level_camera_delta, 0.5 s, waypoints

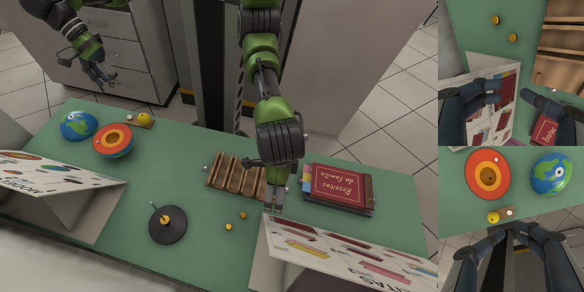R -354 461 545, 0 100 0, -89 0 45, 17, tips 0 -18 145, 12 16 146, -12 16 146. L 136 560 200, 5 92 -39, 30 36 88, 26, tips 0 22 129, 12 -21 131, -12 -21 131. Base. Camera 653, -1 83 55, 100 1 0

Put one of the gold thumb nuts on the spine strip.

R500500500500500500501t500500500i500500500m500500500 L452527491524564486501t500501500i500500500m500500499 B500500500
